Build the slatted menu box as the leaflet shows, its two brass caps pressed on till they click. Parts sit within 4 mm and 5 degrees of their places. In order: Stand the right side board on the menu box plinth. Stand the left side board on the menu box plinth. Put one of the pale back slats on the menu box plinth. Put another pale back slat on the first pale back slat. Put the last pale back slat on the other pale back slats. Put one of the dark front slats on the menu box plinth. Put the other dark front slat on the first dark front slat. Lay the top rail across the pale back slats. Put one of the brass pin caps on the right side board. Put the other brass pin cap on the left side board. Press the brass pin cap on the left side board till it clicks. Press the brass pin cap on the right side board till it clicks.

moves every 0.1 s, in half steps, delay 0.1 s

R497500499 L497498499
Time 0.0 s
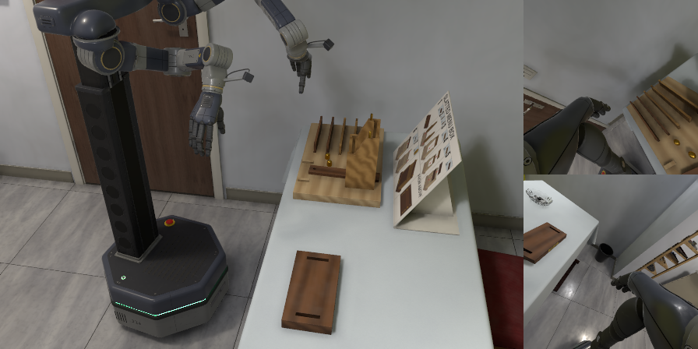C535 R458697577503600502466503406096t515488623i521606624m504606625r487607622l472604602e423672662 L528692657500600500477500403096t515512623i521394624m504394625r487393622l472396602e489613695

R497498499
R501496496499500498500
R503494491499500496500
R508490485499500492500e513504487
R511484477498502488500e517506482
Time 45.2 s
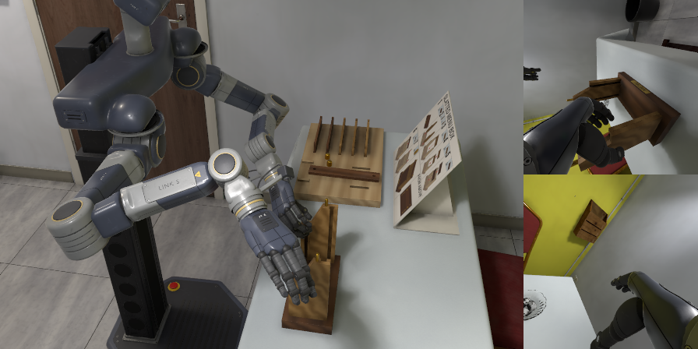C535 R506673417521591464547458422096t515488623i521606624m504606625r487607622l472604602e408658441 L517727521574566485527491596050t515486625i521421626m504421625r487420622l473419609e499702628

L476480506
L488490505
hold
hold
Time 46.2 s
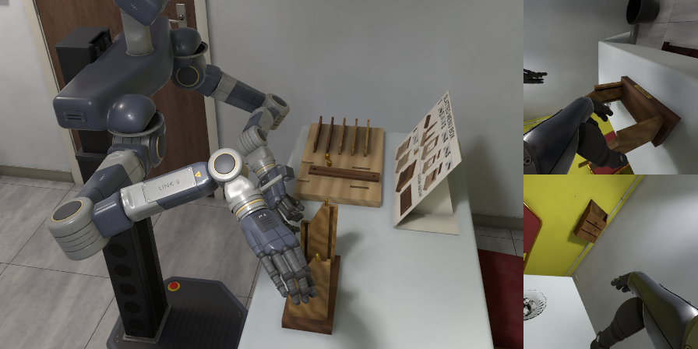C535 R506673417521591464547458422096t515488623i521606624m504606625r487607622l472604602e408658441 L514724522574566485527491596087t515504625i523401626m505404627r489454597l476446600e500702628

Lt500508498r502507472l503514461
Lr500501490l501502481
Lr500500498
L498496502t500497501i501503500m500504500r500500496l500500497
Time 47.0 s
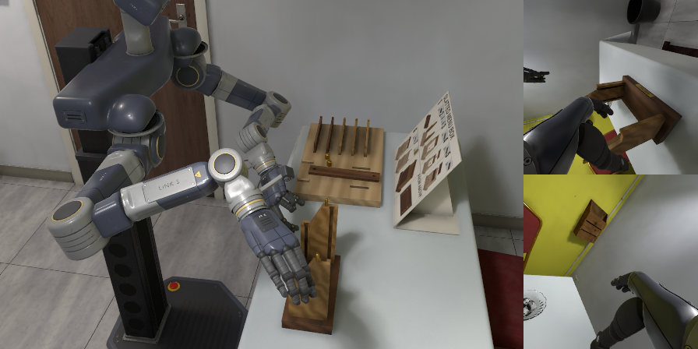C535 R506673417521591464547458422096t515488623i521606624m504606625r487607622l472604602e408658441 L515720524573567487524492597077t515500624i524408626m506407625r490460566l478461560e501700629

L523466576493478509500t500488500i500511500m500512500
L530476592489474513500t500487500i500511500m500512500
L535486599489472515500t500489500i500512500m500512500e459512578
L535492601489470515500t500490500i500512500m500512500e452510574
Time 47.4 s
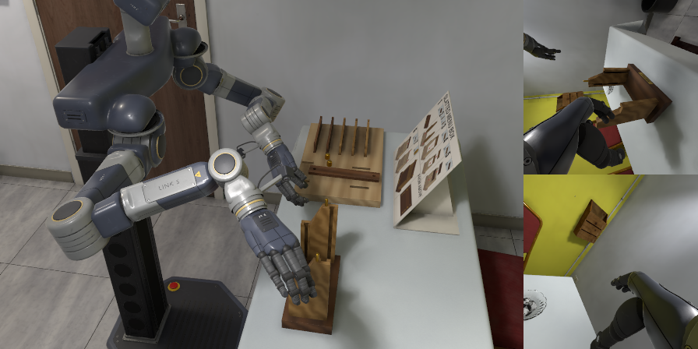C535 R506673417521591464547458422096t515488623i521606624m504606625r487607622l472604602e408658441 L521715543569572495506501600048t515485624i524422626m506423625r490460566l478461560e494702644

L537498601491470513500t500491500i500507500m500505500
L539502601491470513500t500496500i500506500m500505500
L541504599489470515500t500497500
L541504599489470515500t500499500i500502500m500501500
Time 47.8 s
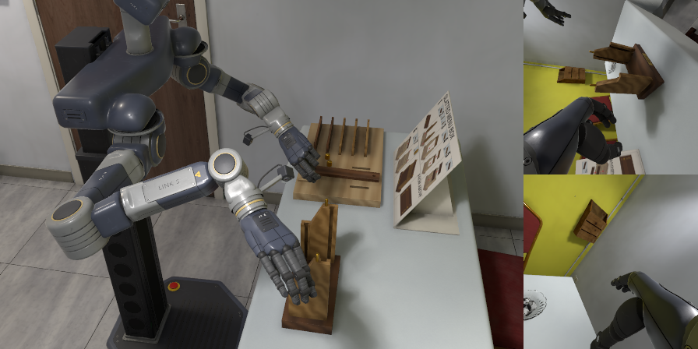C535 R506673417521591464547458422096t515488623i521606624m504606625r487607622l472604602e408658441 L530715565561579503483508598031t515477625i524431626m506431625r490460566l478461560e481706659

L541506599489470513500t501493499i500504499m500503499r500499499l501500499
L543508599489470513500t500498500i500501500m500502500r500499500l501500500e449500541
L545508598491472515500t500499500i500499500m500501500e459494534
L547508598491472515500i500498500e464496525
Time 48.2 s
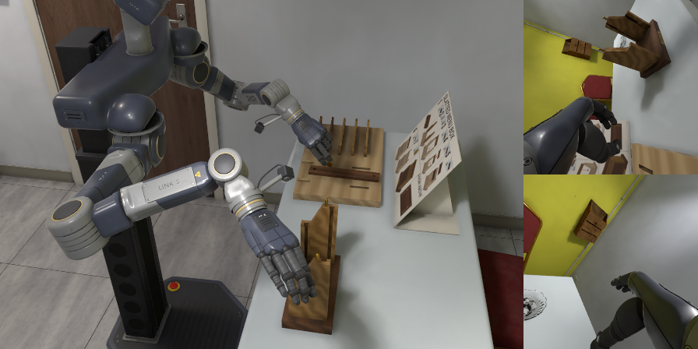C535 R506673417521591464547458422096t515488623i521606624m504606625r487607622l472604602e408658441 L540717587550586509461513591026t515474624i524433625m506433625r490459566l479461559e469706668

L547512598489470515500i500499500m500499500e468498519
L547512598489470513500e475498516
L549512596489470513500e483494514
L549514596489470513500
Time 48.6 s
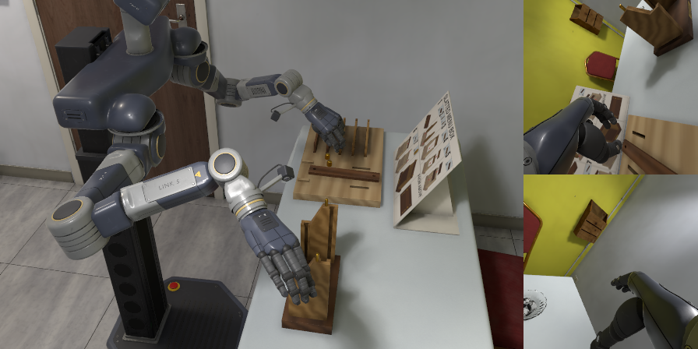C535 R506673417521591464547458422096t515488623i521606624m504606625r487607622l472604602e408658441 L550720608538592512440515579028t515475624i524432625m506432625r490459566l479461560e463706671

L549514596491472513500
L550516594491472513500
L552516592489472513500
L552518592489470513500e521480508
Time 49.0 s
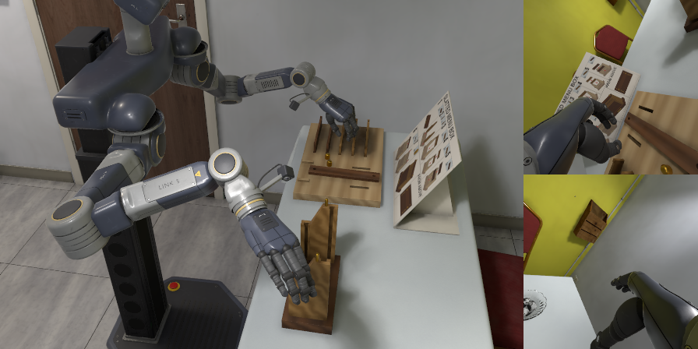C535 R506673417521591464547458422096t515488623i521606624m504606625r487607622l472604602e408658441 L561724628526596511423513563028t515475624i524432625m506432625r490459566l479461560e464704673

L552518594489470513500e525476508
L554520594491472513500e530476503
L554524590491472513500e538476499
L554526590491472513500e542474494
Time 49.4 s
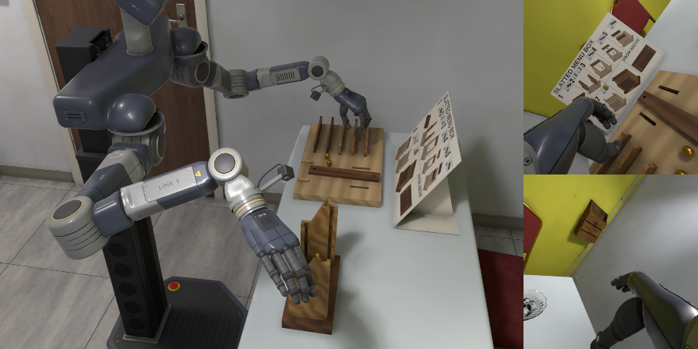C535 R506673418521591464547458422096t515488623i521606624m504606625r487607622l472604602e408658441 L573729648513599508410508544028t515475624i524432625m506432625r490459566l479461560e471698674

L556530587491472511500e547472488
L553536582491474511500e553472481
L544542568493478509500e550478478
L533544553495482506500e544482476
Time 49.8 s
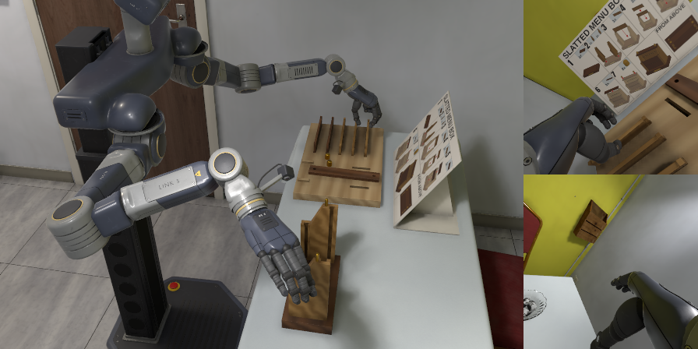C535 R506673418521591464547458422096t515488623i521606624m504606625r487607622l472604602e408658441 L585737666502600501403502525028t515475624i524432625m506432625r490459566l479461560e482692670

L519538530498490504500
L507526513
L502512504
L498504500500498498500
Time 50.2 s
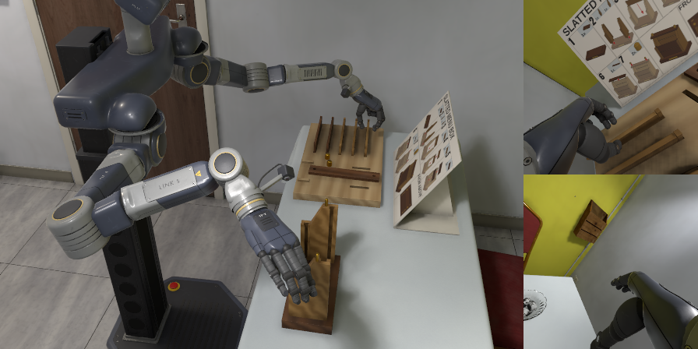C535 R506673418521591464547458422096t515488623i521606624m504606625r487607622l472604602e407658441 L588744670500600500402500521028t515475624i524432625m506432625r490459566l479461560e486691667

hold
hold
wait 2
L500498498
hold
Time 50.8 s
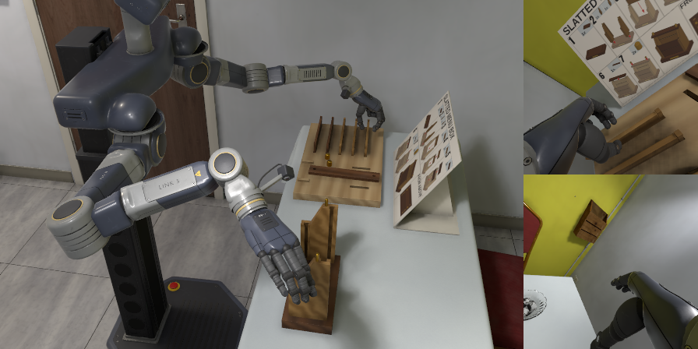C535 R506673418521591464547458422096t515488623i521606624m504606625r487607622l472604602e407658441 L588744670501600500402501520028t515475624i524432625m506432625r490459566l479461560e486691667

hold
hold
L498506500t500495500i500505500m500505500
L498516498
L498532498500502502500t500495500i500505500m500505500
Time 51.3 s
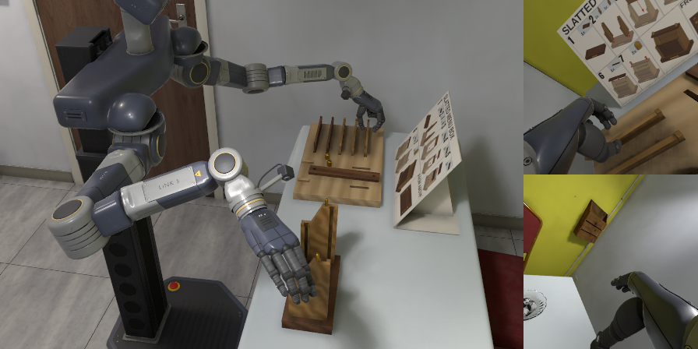C535 R506673418521591464547458422096t515488623i521606624m504606625r487607622l472604602e407658441 L588746670501600500402501520021t515471624i524435625m506435625r490459566l479461560e486692666

L498542498t500496500i500505500m500505500
L498536498500500500500t500496500i500505500m500505500
L498524500t500496500i500505500m500505500
Lt500496500i500505500m500505500
